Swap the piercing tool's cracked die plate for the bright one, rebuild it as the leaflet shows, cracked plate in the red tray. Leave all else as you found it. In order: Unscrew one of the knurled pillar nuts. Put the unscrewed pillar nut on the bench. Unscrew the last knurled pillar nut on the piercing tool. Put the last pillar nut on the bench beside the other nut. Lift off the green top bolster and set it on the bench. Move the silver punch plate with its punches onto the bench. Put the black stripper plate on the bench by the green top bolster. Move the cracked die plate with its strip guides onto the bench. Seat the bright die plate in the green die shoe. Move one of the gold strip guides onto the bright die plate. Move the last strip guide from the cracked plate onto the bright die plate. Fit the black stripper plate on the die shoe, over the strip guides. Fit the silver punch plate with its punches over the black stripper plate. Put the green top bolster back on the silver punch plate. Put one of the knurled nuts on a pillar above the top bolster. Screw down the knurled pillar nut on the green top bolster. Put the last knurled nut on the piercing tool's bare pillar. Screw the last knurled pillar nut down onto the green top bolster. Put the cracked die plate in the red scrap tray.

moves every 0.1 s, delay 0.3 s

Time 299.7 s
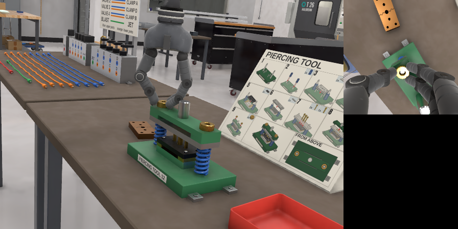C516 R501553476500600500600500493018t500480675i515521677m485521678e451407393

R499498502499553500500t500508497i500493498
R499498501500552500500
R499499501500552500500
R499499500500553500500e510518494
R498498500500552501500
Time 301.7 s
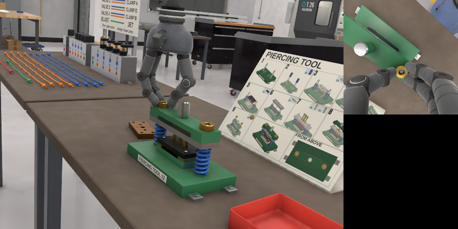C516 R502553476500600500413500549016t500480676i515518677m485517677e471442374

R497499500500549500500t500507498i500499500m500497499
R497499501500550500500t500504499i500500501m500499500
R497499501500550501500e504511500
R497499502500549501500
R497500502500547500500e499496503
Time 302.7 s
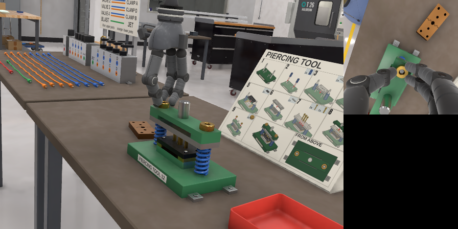C516 R501553476500600500565500576016t500481676i515518678m485520678e473447373

Rm500497499
hold
R499499500500500500500
hold
R499499501
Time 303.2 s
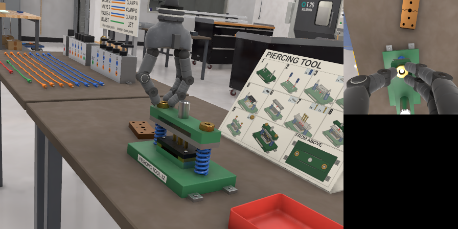C516 R501553476500600500592500540014t500481676i515517677m485518678e474449373

R498499501
hold
R499499500
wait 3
Rt500501500i500499500m500499500
Rt500499500i500501500m500501500
Rt500498500i500502500m500502500
Rt500497500i500503500m500503500
Rt500496500i500505500m500504500
Rt500492500i500509500m500507500
Ri500510500
R498498501t500495501i500506501m500505501
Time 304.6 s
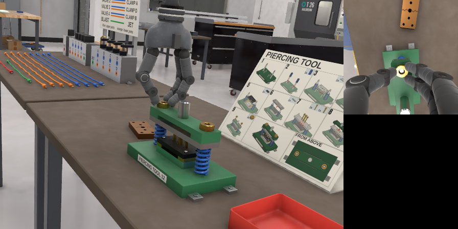C516 R501553476500600500592500540017t500480676i515518677m485519677e474449372

Ri500502501
Rt500498501i500501501m500503501
R498494502500491500500t500498500e496488503
R496486505500477500500t500499500i500499500m500501500e486462509
R494481511500467499500t500497500i500502500m500503500e484457515
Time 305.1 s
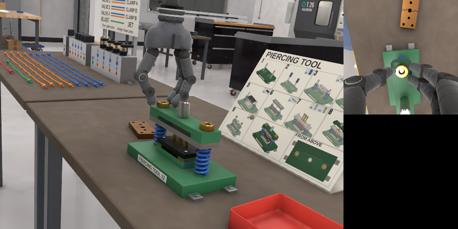C516 R501553476500600500592500540033t500472676i515528678m485526678e474449373

R492484518500463499500t500499500i500501500m500501500e489471519
R491494523500461500500t500496500i500504500m500504500e495487523
R491502527500458500500t500500499i500501500m500500499e497492527
R490507529500455500500t500496500i500505500m500505500e498495529
R488508529500455500500t500499500i500501500m500501500e498496529
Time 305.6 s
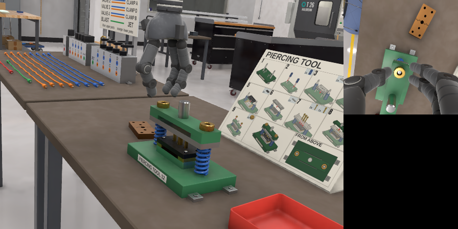C516 R500547480500600500568500573038t500469677i515529678m485529678e469435378

R488509529501454500500t500495500i500505499m500506500e497496530
R489510529501454499500t500499500i500501500m500501500e496496530
R489511528501455499500t500495500i500505500m500505500e496497531
R489512528501454499500t500499500i500501500m500501500e495498532
R489513527501454500500t500495500i500505500m500505500e494498531
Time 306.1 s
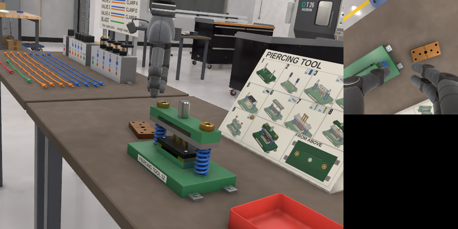C516 R496551495499600500495500600044t500466676i515533678m485533678e467430394

R489515527500454500500t500499500i500501500m500501500
R490517525501455499500t500494500i500506500m500506500
R491520522501455499500t500499500i500501500m500501500e503514523
R493523517501455499500t500494500i500506500m500506500e505517520
R494526514501455500500t500499500i500501500m500501500e501512522
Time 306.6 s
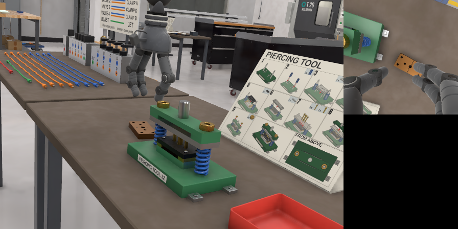C516 R491558510499600500423500564054t500461676i515537678m485537678e464428411

R495526510501458500500t500495500i500505500m500505500e504516516
R496524507501462499500e509523509
R498517503501473499500e511523502
Re506513500
hold
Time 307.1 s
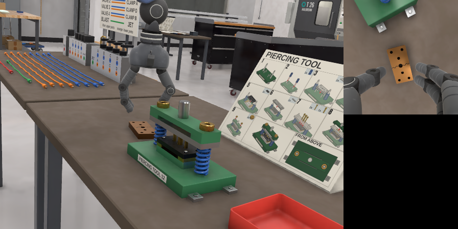C516 R489571518499600500401499489062t500457676i515541678m485542678e465433422

R498498500500500500500
hold
hold
R499506501
R500517501
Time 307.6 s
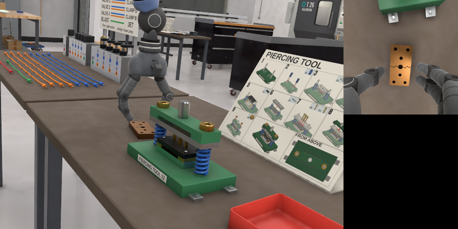C516 R488576519500600500406500465068t500454676i515544678m485544678e467438422

R501523500
R501521500
R499513500
R498505501500500499500
Rt500501500i500499500m500499500
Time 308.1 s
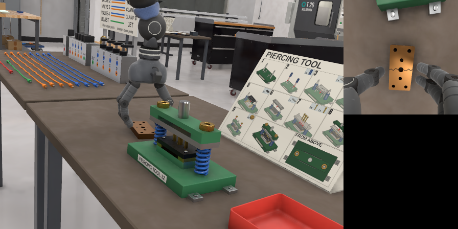C516 R489582519500600500406500465068t500454676i515544678m485544678e469442423

Rt500509500i500491500m500491500
R499500500t500512500i500488500m500488500
Rt500512500i500488500m500488500
Rt500507499i500495499m500494499
Rt500519495i500486497m500486497
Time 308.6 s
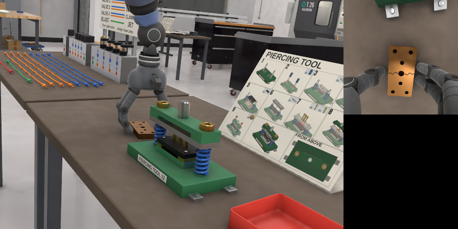C516 R489585519500600500406500465065t500456676i515543678m485543678e469444424

Rt500531489i500476493m500476493
Rt500533487i500473492m500474492
Rt500535487i500471492m500471492
Rt500534487
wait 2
R500492500500501499500
R501481500500503499500
R505467498500506500500
R512457493500509500500e495480487
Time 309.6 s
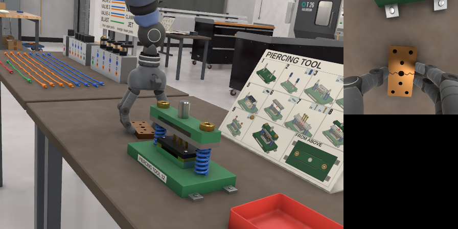C516 R489586519500600500406500465049t500465676i515537678m485536678e469445424

R522456486500510500500
R533462481500511500500
R540473475500512500500
R545483472500512500500e511513476
R546489468500512500500e513518476
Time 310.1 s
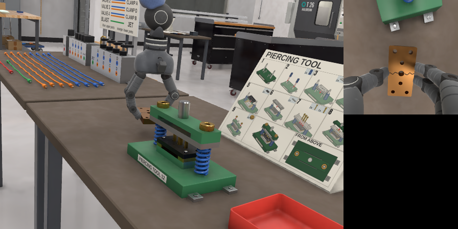C516 R494571516500600500403500476049t500465676i515537678m485536678e467437418

R544494466500512500500e510514479
R542496464499512499500
R540496463499512499500
R539496461500512499500
R538496459500513499500e505508479
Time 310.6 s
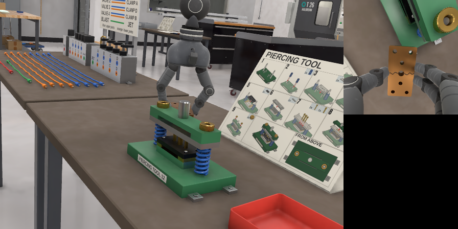C516 R517564500499600501400499498049t500465676i515536678m485536678e471440405

R536496457500513499500e505508481
R533495456499513499500e504508481
R531495454499513500500e503508479
R529496452500513500500e503508478
R526496450500512499500e503508475
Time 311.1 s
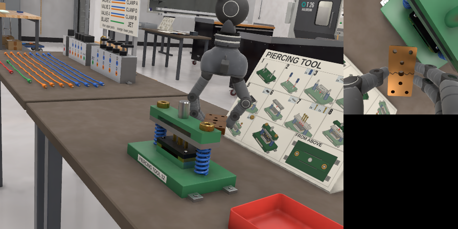C516 R537564478500600500402500520049t500465676i515536678m485536678e473443392

R524495450500512499500e502508475
R521495449499513500500e501508476
R519495447499513500500e501508475
R517496447500513499500e500507473
R514496446500512499500e499507472
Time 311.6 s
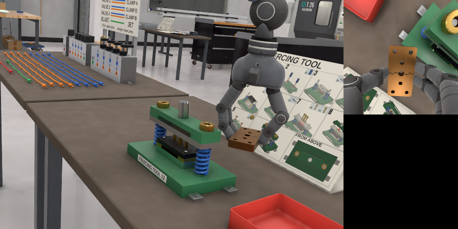C516 R552563452500600501409500542049t500465676i515536678m485536678e473446378

R511496445499512500500e498509472
R509495445499512500500e497507473
R507496445500512500500e496506472
R505496444500512500500e495506471
R503499448500511500500e495509472
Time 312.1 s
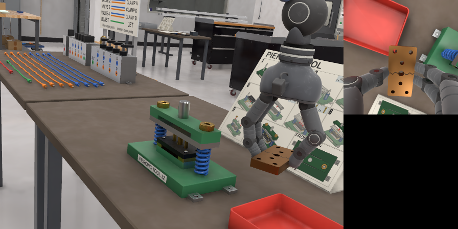C516 R560563423500600500421500561049t500465676i515536678m485536678e471448361

R502506454499510500500e497512478
R500513468499508500500e500515485
R499518482499507500500e503520491
R498515493
R498505497500502499500
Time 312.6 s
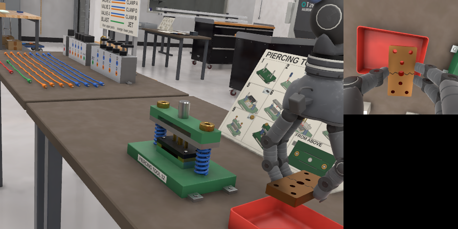C516 R562565395500600501435499576049t500465676i515536678m485536678e467451344

hold
hold
hold
R499497501
hold
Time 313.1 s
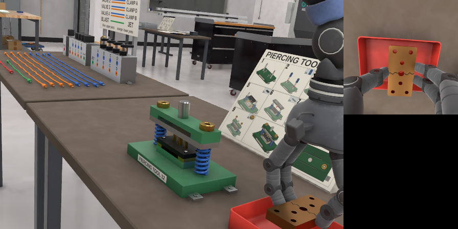C516 R562572390500600500441500581049t500465676i515536678m485536678e466456339

R499497502
hold
hold
hold
R499500496
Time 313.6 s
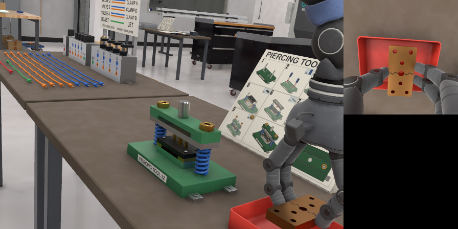C516 R562572390500600500441500581049t500465676i515536678m485536678e467456339

R500507493
R500514494
R500516498e507520502
R499515501e508524502
R498513501
